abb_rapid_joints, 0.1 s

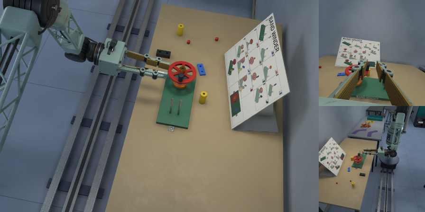R joints -55 66 89 -90 84 -24, 796 520 170, 84 -53 -9, -53 -85 -1, 36. Torso joints 157. Base. Camera 334 -405 1331, 27 53 -80, 93 -37 7
MoveAbsJ [-55.5,65.9,89.5,-90.1,84.2,-24.0], vmax, fine, tool0;
g_MoveTo 36.3;
Set_torso [156.6];
Set_base [0.0,0.0,0.0];

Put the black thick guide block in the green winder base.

MoveAbsJ [-55.5,65.9,89.4,-90.1,84.2,-24.1], vmax, fine, tool0;
Set_base [8.5,16.4,0.0];
